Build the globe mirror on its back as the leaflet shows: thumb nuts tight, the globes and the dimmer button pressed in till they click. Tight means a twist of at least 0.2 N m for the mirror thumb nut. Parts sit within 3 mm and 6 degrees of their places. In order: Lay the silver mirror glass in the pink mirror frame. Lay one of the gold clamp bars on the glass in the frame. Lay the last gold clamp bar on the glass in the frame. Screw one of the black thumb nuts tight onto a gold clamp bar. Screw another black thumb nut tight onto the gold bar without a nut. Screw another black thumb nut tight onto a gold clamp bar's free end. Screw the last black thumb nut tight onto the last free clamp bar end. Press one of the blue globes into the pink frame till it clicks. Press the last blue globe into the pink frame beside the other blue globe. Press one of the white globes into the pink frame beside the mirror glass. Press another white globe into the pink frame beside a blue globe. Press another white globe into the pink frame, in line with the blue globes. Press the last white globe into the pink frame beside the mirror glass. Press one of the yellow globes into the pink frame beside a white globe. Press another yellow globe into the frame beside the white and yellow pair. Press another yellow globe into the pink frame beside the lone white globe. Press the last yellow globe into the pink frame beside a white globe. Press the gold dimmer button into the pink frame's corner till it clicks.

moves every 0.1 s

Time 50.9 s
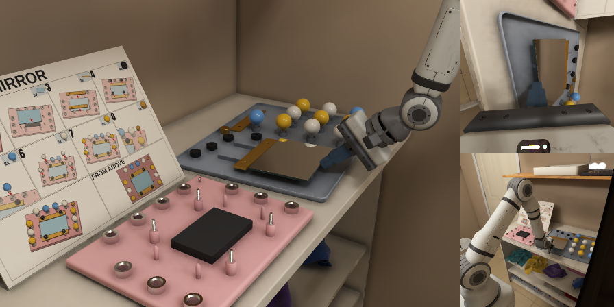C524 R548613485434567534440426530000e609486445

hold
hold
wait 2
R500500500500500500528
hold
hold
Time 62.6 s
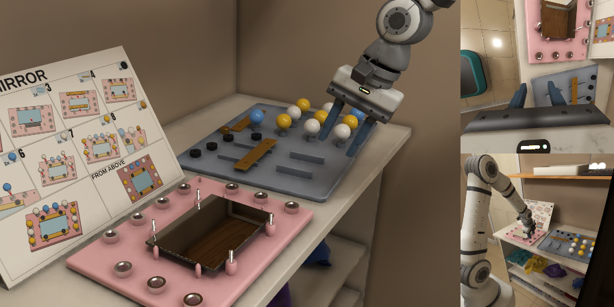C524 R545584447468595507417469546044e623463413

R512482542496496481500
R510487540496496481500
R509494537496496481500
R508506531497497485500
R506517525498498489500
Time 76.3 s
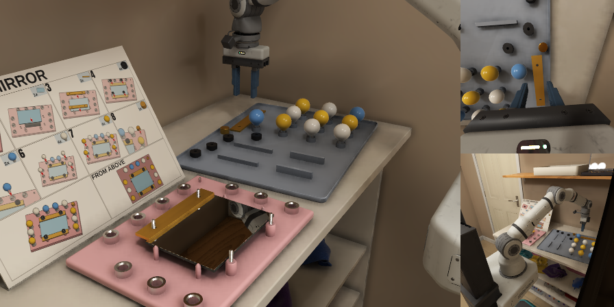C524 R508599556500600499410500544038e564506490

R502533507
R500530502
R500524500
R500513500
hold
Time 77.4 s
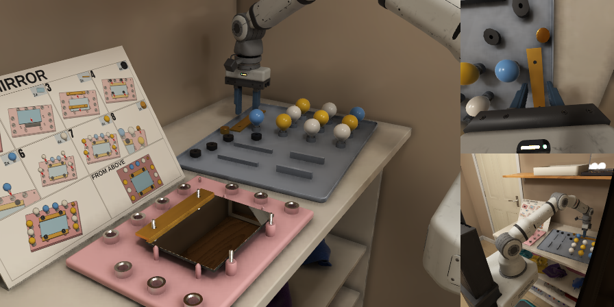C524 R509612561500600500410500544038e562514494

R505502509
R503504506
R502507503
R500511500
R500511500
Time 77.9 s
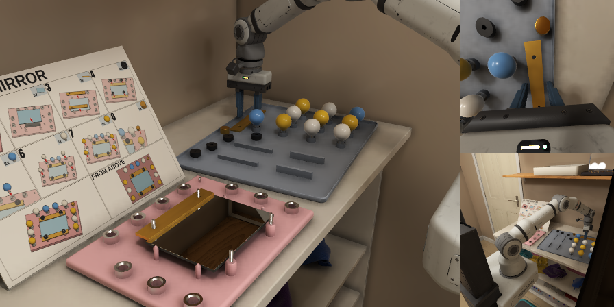C524 R510616563500600500410500544038e563517496

R500508500
hold
hold
R500499499500500499462
hold
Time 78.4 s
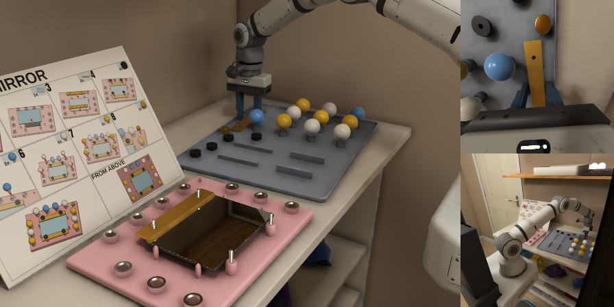C524 R510617563501600500410501544032e562519496

R500500500
hold
hold
hold
R501491500
R501481500
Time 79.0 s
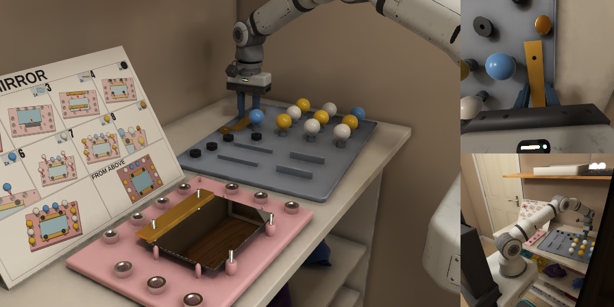C524 R510615563501600500410501544029e562518496

R500466499
R500460495
R499463485
R499473472500501500500
R499485458
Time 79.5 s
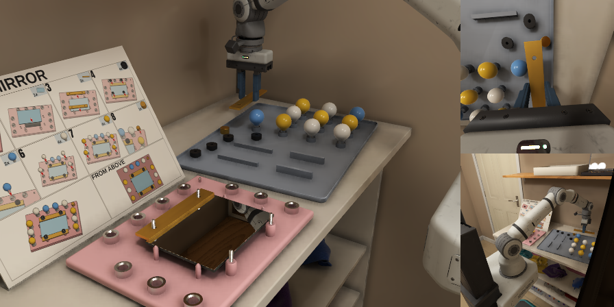C524 R510600557501600500410501545029e564505490

R499494448500501500500
R499499443
R499499442499501500500
R499499442499502500500
R499499442
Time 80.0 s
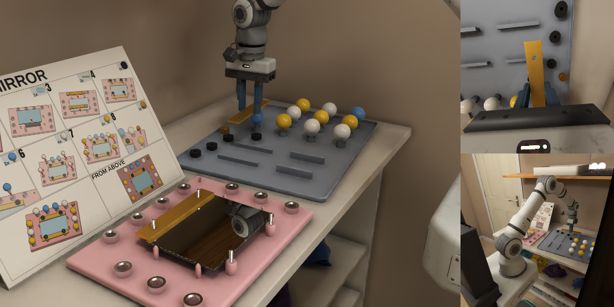C524 R510599526500600500412500547029e565488475

R499499442
R499499443500501500500
R499500443500502500500
R499500443
R499499443499501500500
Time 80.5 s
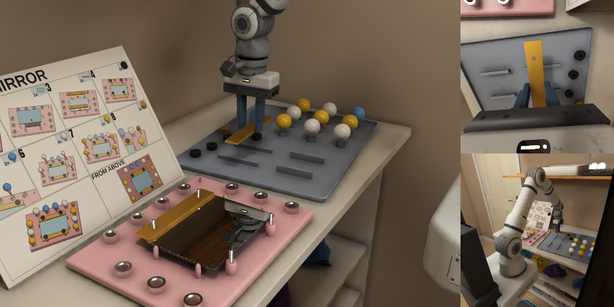C524 R509599497500600501413500549029e566478460

R498499443499501500500
R498499443499502500500
R499500443
R499499443
R499499443500501500500
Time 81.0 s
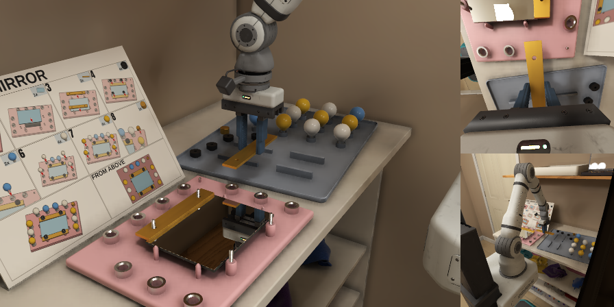C524 R509599468500600500414500550029e567472445

R498499443500502500500
R498500443
R498500443499501500500
R499500443
R499499443499501500500
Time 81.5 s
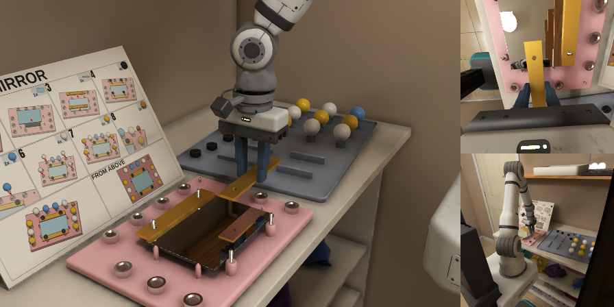C524 R508599439500600501415500552029e567469431

R499499443
R498499444499501500500
R498500445
R498501451500501500500
R499502460
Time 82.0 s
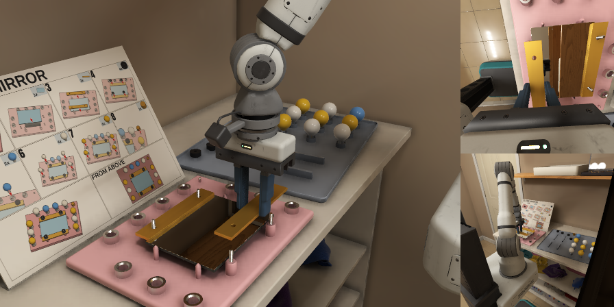C524 R507599411500600501416500554029e567468418

R499507475
R499510488499500500500
R499508497
hold
hold
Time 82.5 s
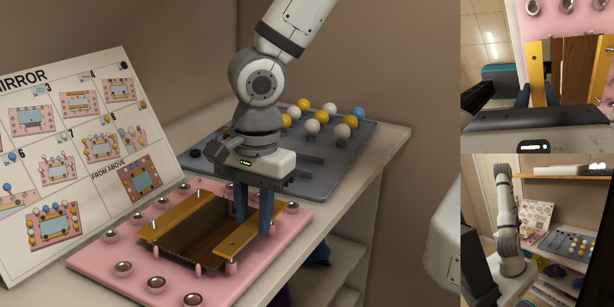C524 R507602407500600500416500554029e564470414

hold
R500500500
R500502499
R499504499501500501500
R499506499
R500506500
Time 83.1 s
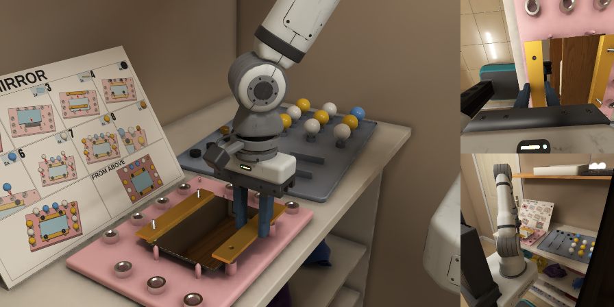C524 R507604406499600501416499554029e563471414

R500506500
R500505500
R500506500
R501506500
R500506500
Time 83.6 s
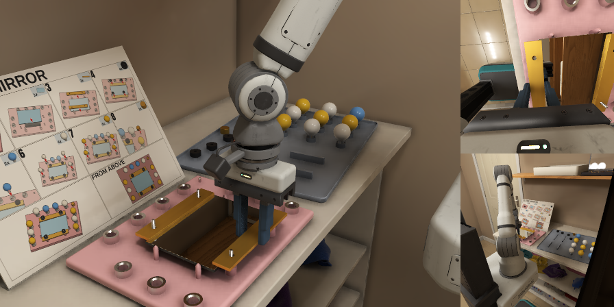C524 R507607406499600501416499554029e561473414

R500505500
R500503500
hold
hold
R500500500500500500515
R500500500500500500510
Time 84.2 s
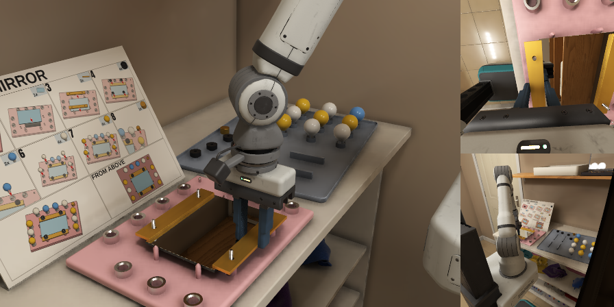C524 R507609406499600501416499554029e560473414

hold
hold
R500497500500501500500
R500489500500502500500
R499482503500503500500
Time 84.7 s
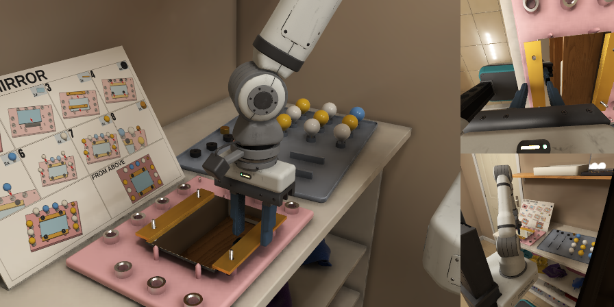C524 R507606406500600501417499555039e561473414

R497481510500505500500
R494486521500508500503
R490493534500511500500
R488498545500513500500
R485500552500515500500
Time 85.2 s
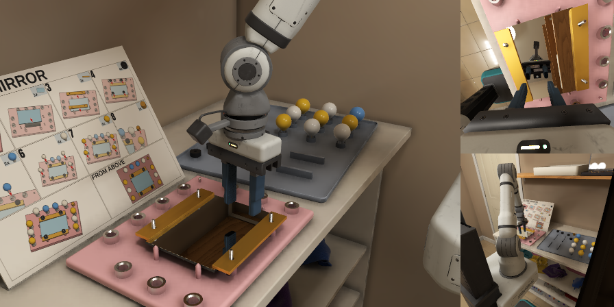C524 R502601422500600501428499569042e563471421

R484500555500517500496
R484500556500519500500
R484500556500520500500
R484500555500520500500
R484500555500520500500
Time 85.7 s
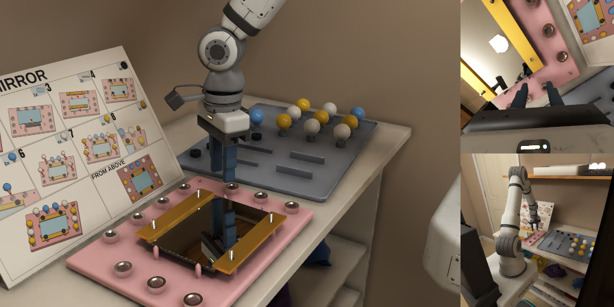C524 R494601450500600500455500589038e558475435

R484500555500520500500
R484500556501520500500
R484500556501519500500
R484500555500518500500
R484500555500518500500
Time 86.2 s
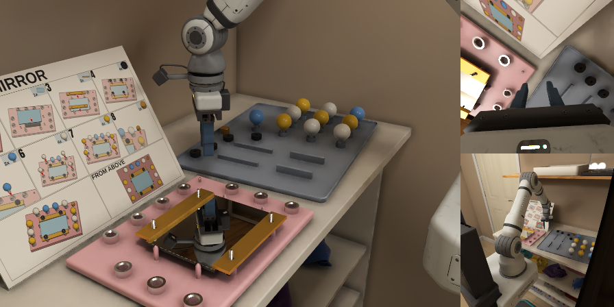C524 R486601479501600500487500599038e553483449

R484500555500517500500
R484501555501515500500
R486505549501512500500
R489514537501509500500
R493521523500505501500
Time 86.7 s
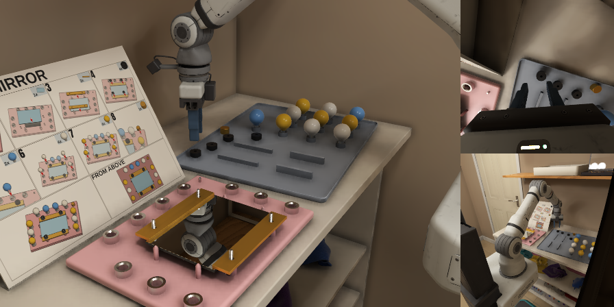C524 R479605502501600500510500600038e548496462

R497522511
R499517504
R500508500501500500500
R500502500
hold
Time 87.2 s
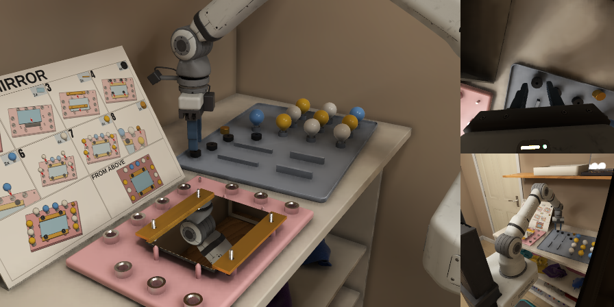C524 R478611504500600500510500599038e546501465

hold
R500506500
R500513499
R500516499
R500513500
R500506500
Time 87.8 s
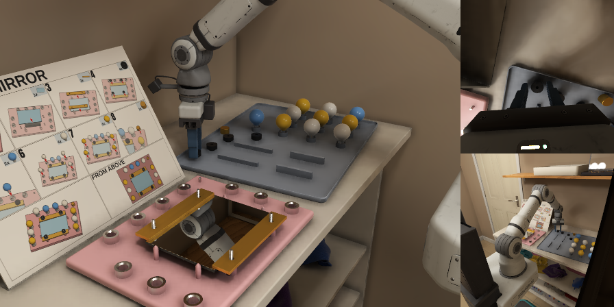C524 R478616504501600500510500599038e544504466

hold
hold
R501500500500500500462
hold
R500500500
hold
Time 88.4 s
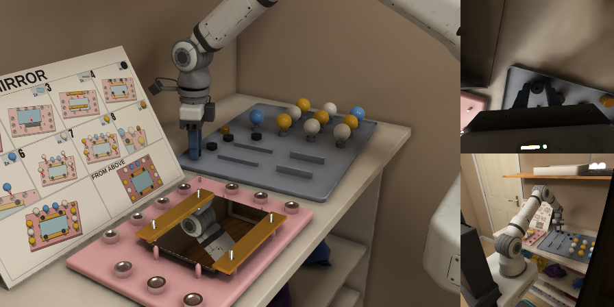C524 R478617504500600500510500599028e544504466

hold
hold
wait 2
R501497492500498500500
R502495483500494500500
R503491471500489500500
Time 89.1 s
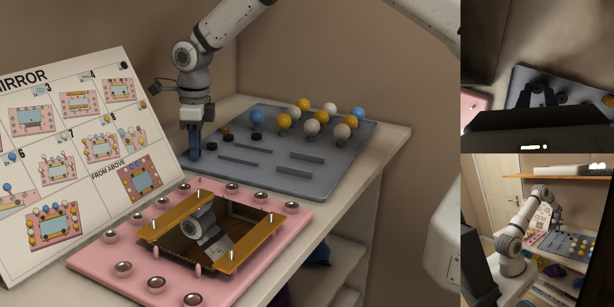C524 R478616502500600500508500600025e544502464

R503488464500485500500
R504487461500482500500
R504487460500481500500
R503488462499480500500
R503488463499480500500
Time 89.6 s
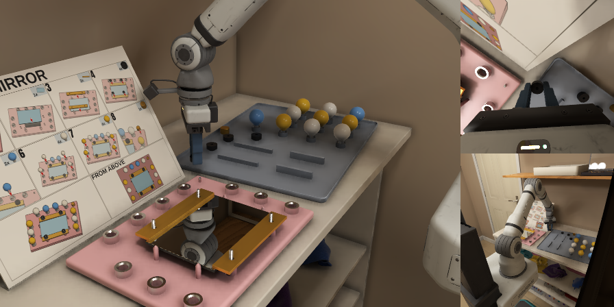C524 R480610482500600500476500597025e547492453

R503488464500480499500
R503488464500480500500
R503489465500480500500
R504489465500480500500
R504489464500480500500
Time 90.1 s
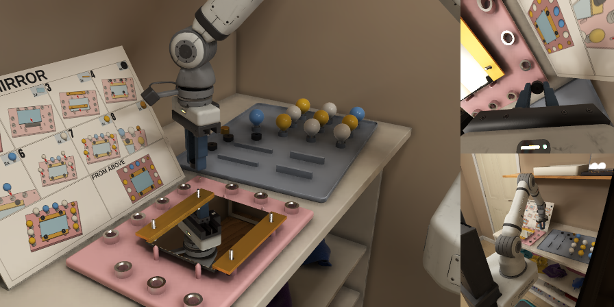C524 R482604464500600501444499583025e550485443

R503488462500480500500
R504488460499480499500
R504487460499481499500
R503491464500485500500
R502496471500489500500
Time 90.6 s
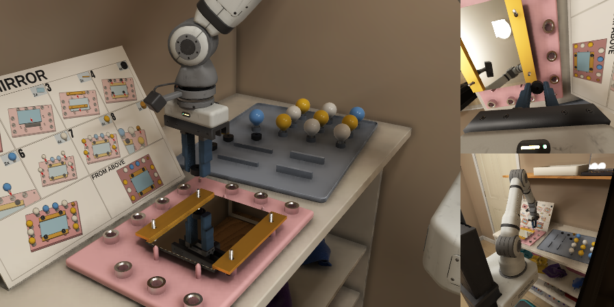C524 R484599446500600500421500561025e554479433

R501506482500494500500
R501511492
R501510498
hold
hold
